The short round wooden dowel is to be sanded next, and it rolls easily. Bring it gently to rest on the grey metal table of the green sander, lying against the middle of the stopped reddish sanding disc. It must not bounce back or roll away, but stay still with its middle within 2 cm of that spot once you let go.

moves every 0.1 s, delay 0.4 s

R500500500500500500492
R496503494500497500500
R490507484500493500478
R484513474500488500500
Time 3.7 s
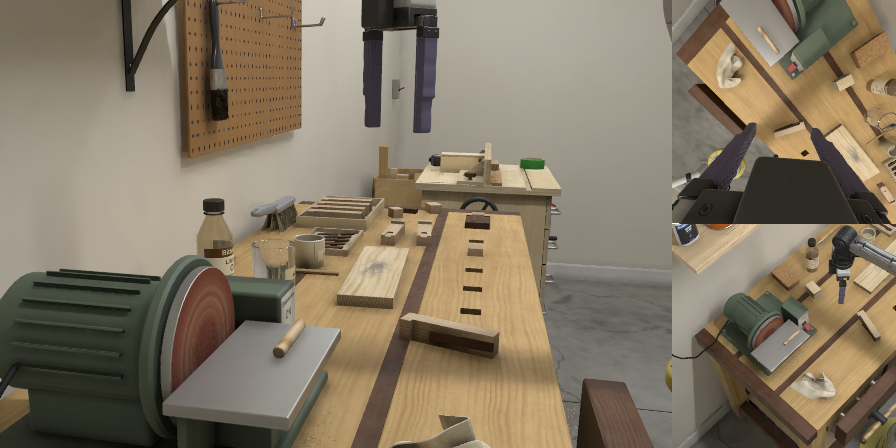C512 R519519444500600500447500585080e590470440

R479519466500484500485
R476524463500482500500
R475527463500482500488
R475529465499482500500
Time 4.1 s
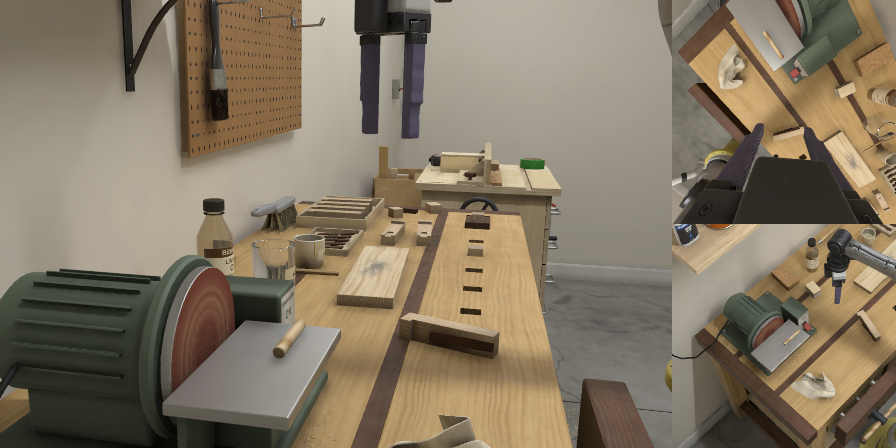C512 R516521439500600500441500580057e588471439

R475532467499482500500
R476536472500482501500
R478539476500482501500
R481539483499483500500
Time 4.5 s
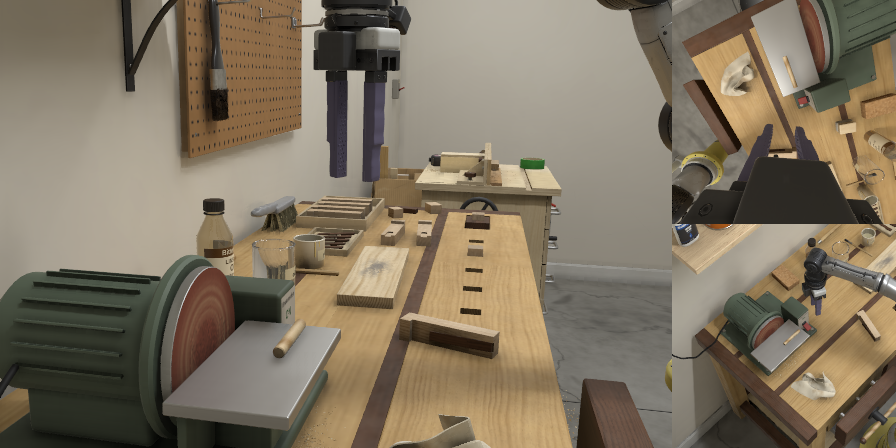C512 R505532423500600501421500561032e578476433

R485536490499485500500
R490529495500489501500
R494521498500493501500
R497511500500496500500
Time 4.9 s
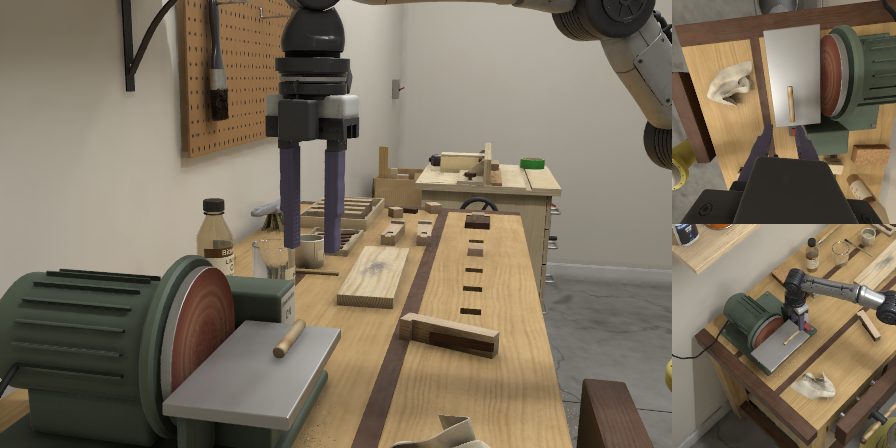C512 R495548412500600500407500537032e567485427

R499504500500498500500
hold
R500500500
hold
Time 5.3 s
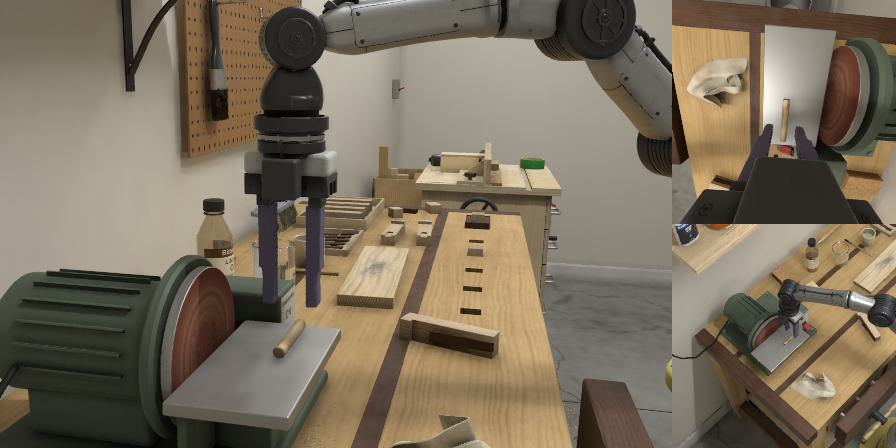C512 R491559410500600500403500523032e562490425

R500505500
R500513500
R500517500
R500516500
R500512500
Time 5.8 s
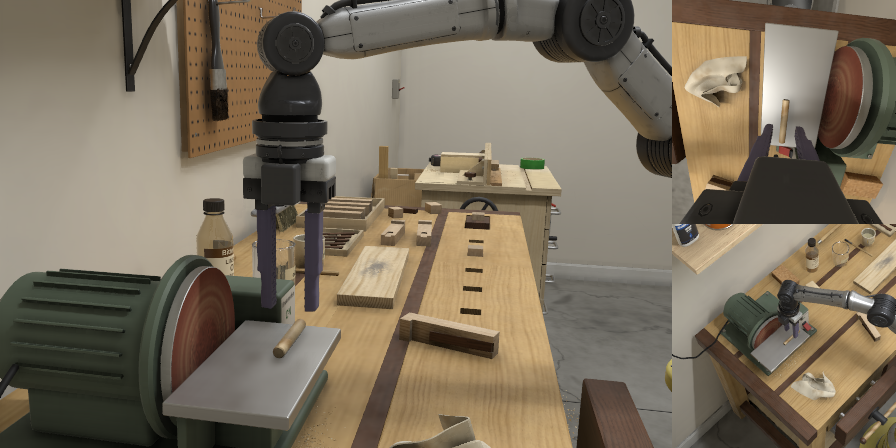C512 R491560410500600500402500522032e562490425

R500507500
R500504500
hold
hold
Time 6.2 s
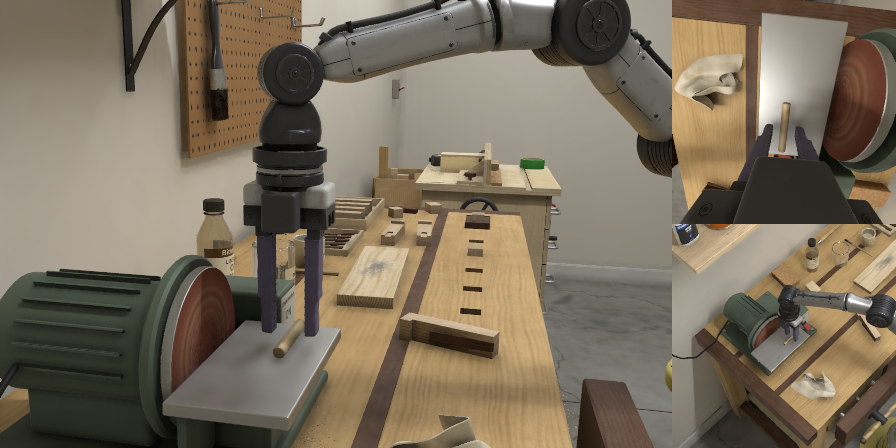C512 R491567410500600500402500522032e561491425

R500499500500500500477
hold
hold
hold
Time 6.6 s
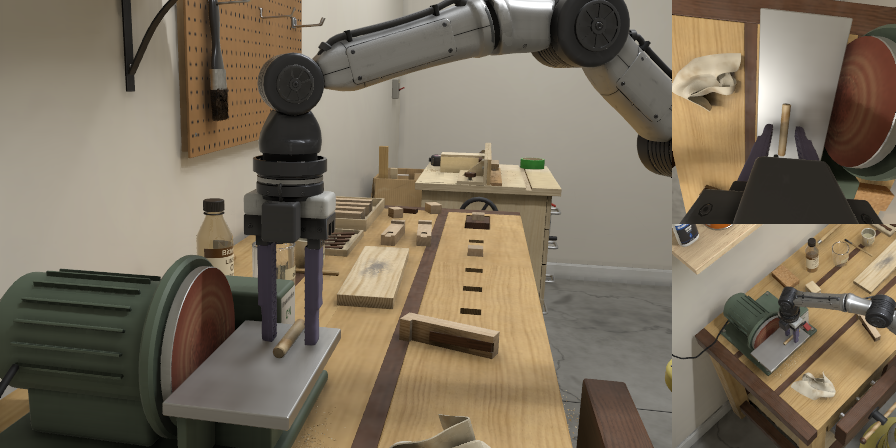C512 R491569410500600500402500522032e561492425

hold
hold
R500499500500500500497
R499495499500500500497
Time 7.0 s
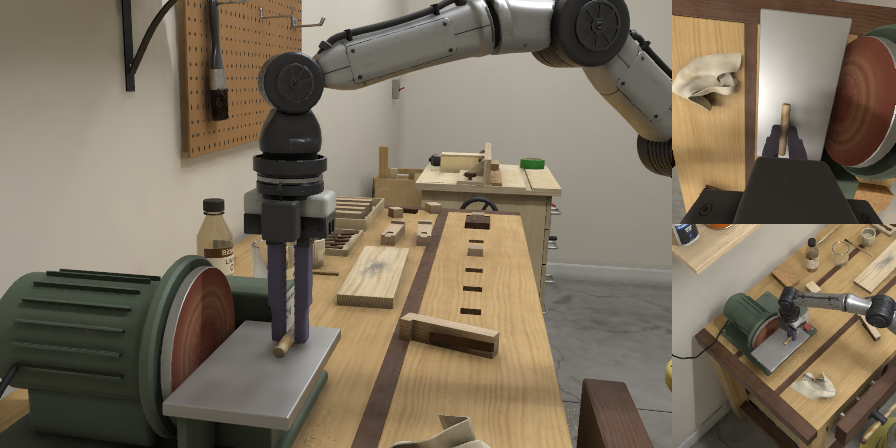C512 R491568410500600500402500522011e561492425

R498492499
R498494499
hold
hold
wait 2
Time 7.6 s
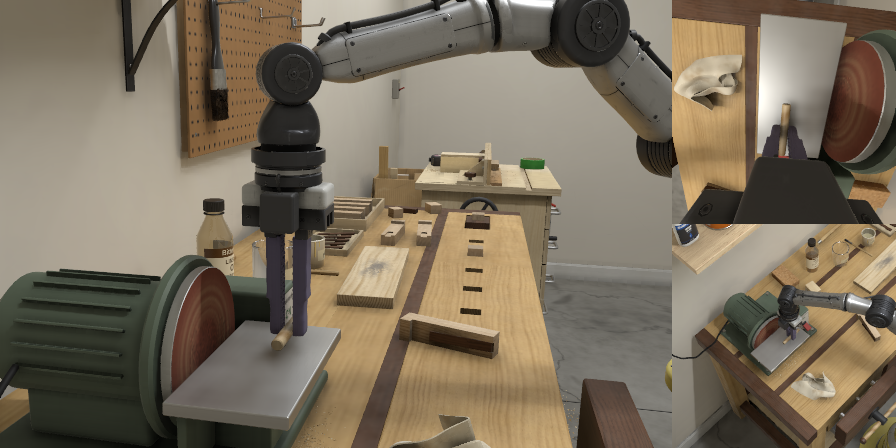C512 R490566409500600500402500522011e561492425

R494499495
R486498489
R479499484
R475501482
R480506485
R487508490
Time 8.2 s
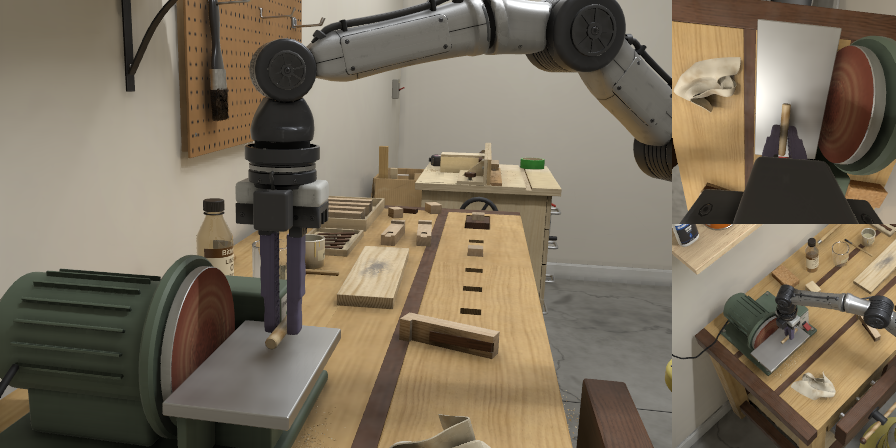C512 R488566408500600500402500522011e560493424

R493506495
R497505499500501500507
hold
hold
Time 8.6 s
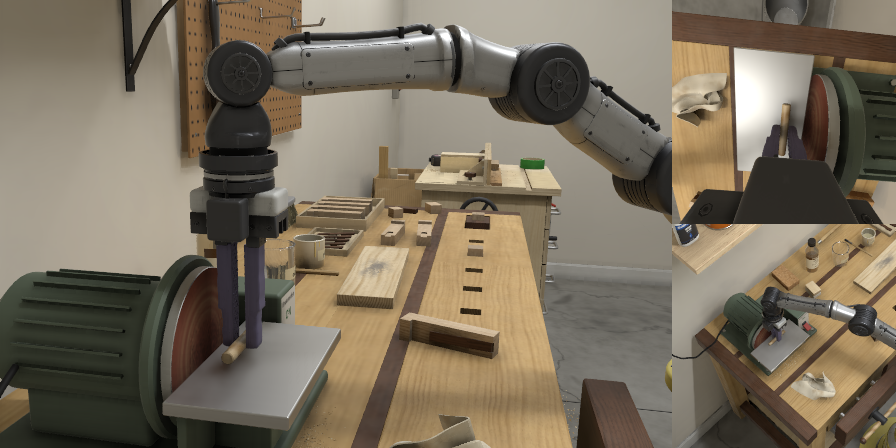C512 R479567401500600500402500522011e550505420

hold
R501499500
R501493500
R502487499
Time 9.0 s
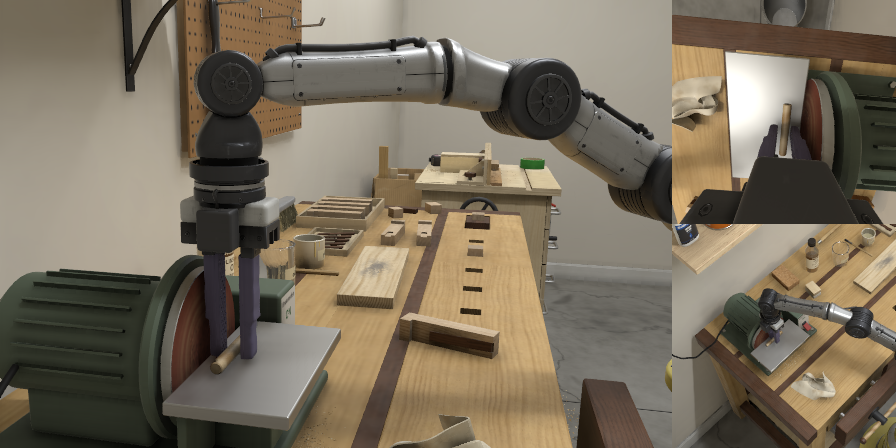C512 R478569400500600500403500523018e548509419

R508487498
R515491497
R518498496
R517504496
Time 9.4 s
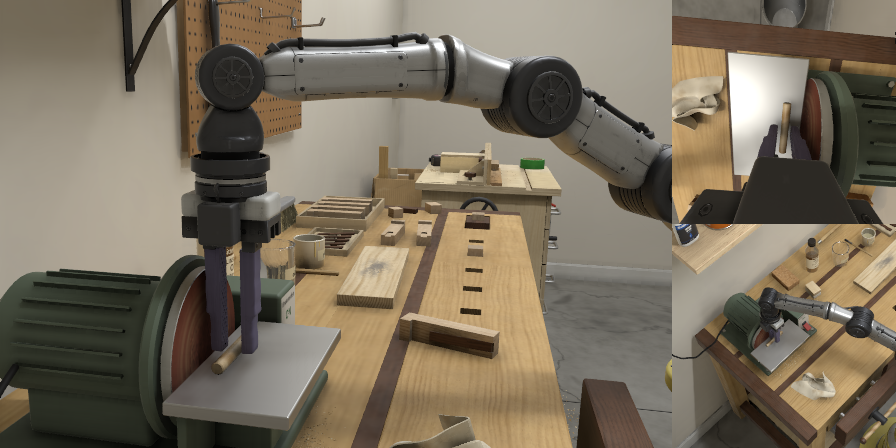C512 R478566401500600500403500523018e549508419

R511504498
hold
hold
hold
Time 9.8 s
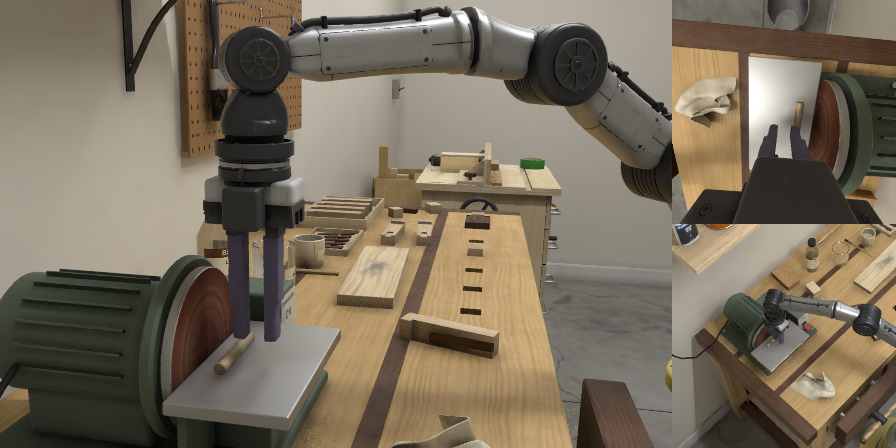C512 R485564399500600500403500523018e554501419

R499506499
R498511499
R497510500
R496505501
R496502501
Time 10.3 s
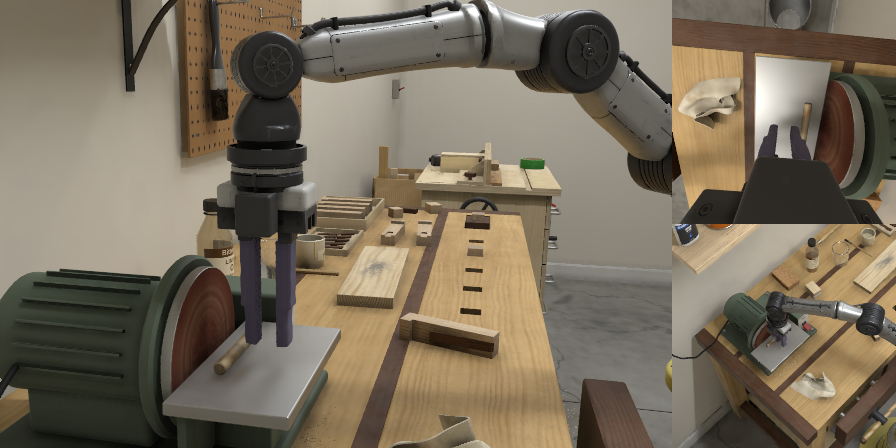C512 R486565399500600500403500523018e556498419

R495501501
R494500501
R494500502
R494500502
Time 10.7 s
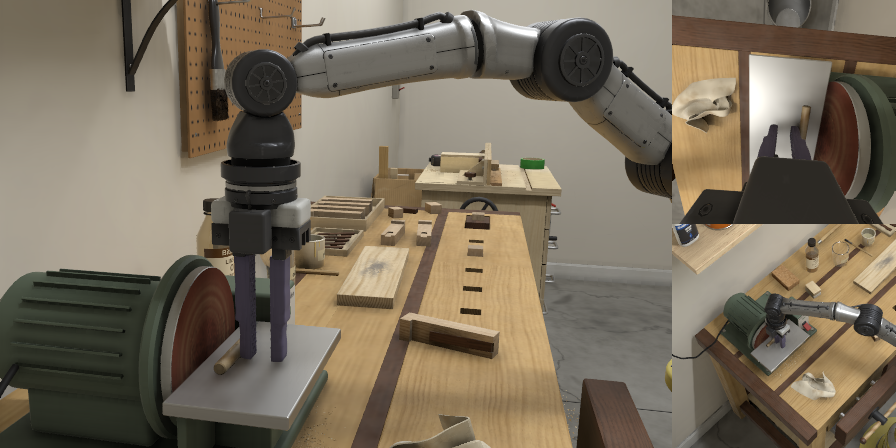C512 R485568399500600500403500523018e555500419

R494500501
R494500501
R494500502
R495500502
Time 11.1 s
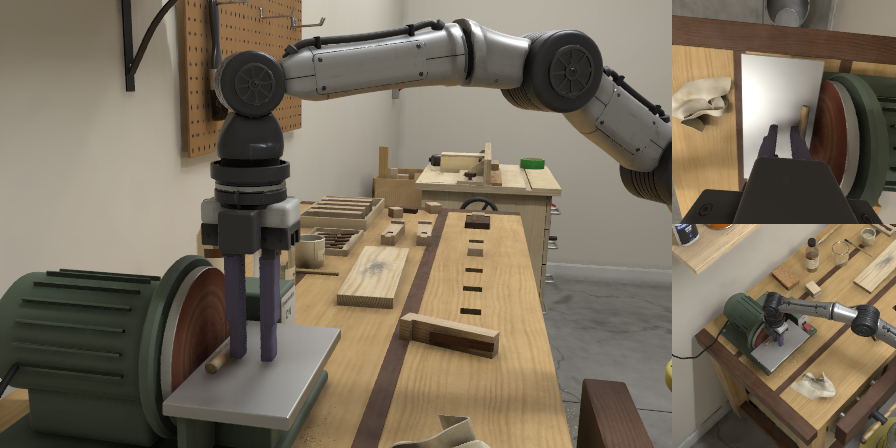C512 R482569399500600500403500523018e553502419

R496500501
R497500500
R498500500
hold
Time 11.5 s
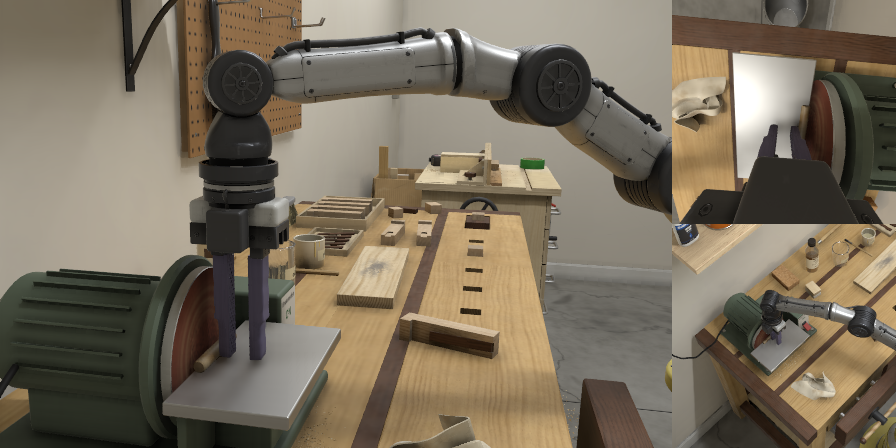C512 R480569400500600500403500523018e550506419

R499500500
hold
hold
R501500500
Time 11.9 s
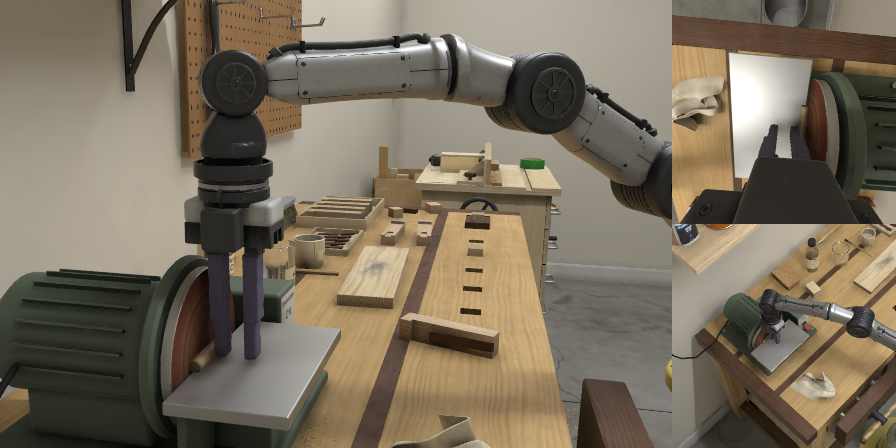C512 R479568400500600500403500523017e549507419

R504500499
R510496498
R515491496
R520480495
R523471495500499500540
R521467495500499500540
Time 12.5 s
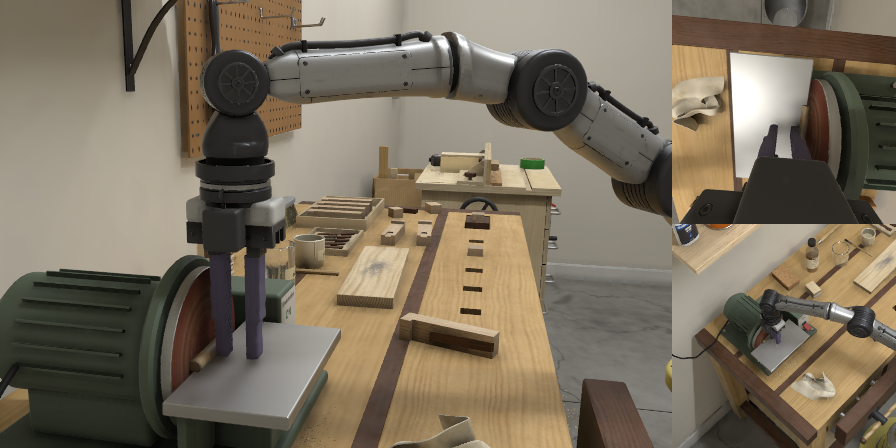C512 R480568400500600500403500523018e550506419

R516469496500500500540
R511478498500500500540
R506487499500500500534
R503494499
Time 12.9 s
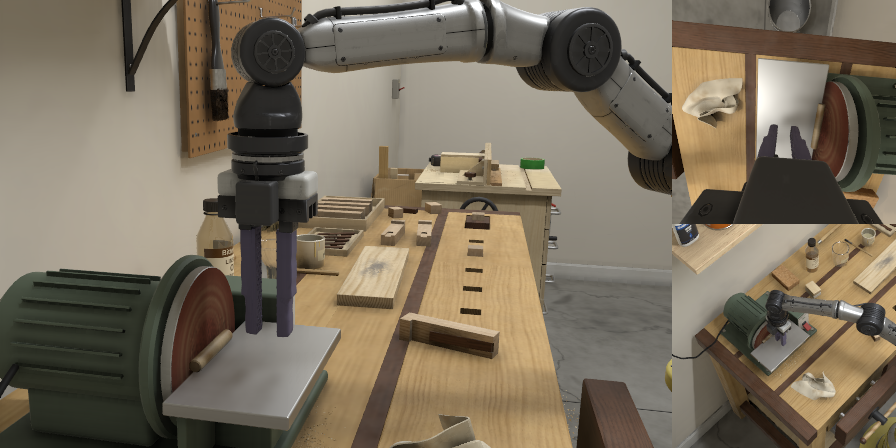C512 R488560398500600500403500522018e558496419

hold
R500500500
hold
hold
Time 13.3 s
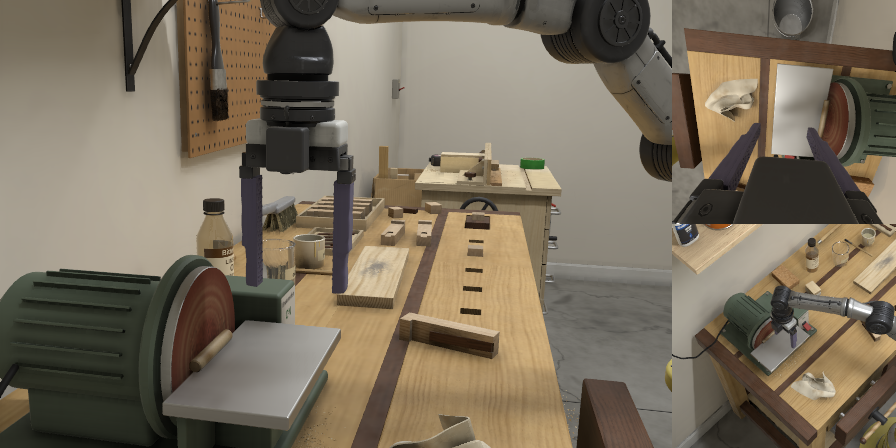C512 R493550397500600500403499522075e563491419

hold
hold
hold
hold
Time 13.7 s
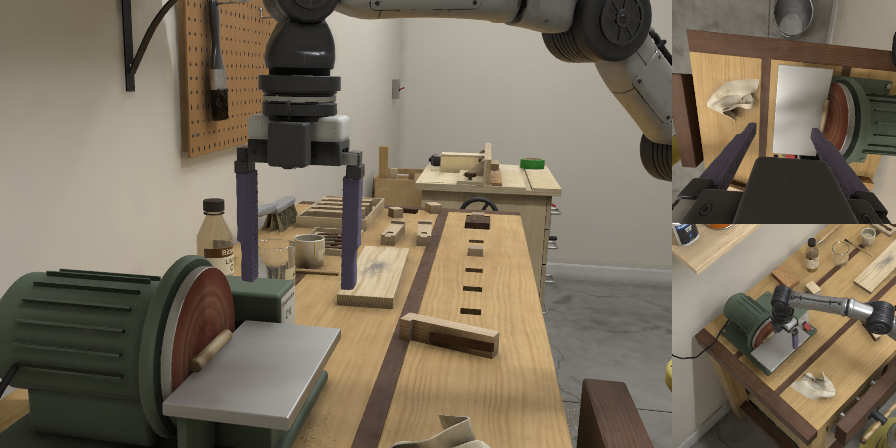C512 R493550397500600500403500522080e563490419

hold
hold
hold
hold
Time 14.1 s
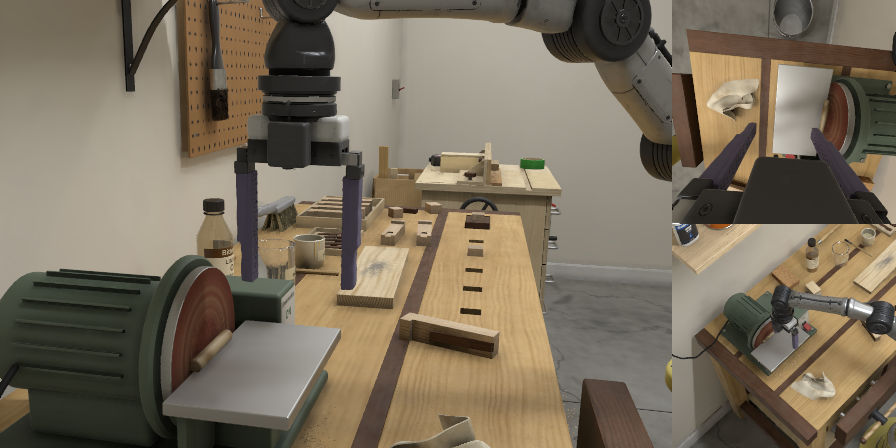C512 R493550397500600500403500522080e563490419

done
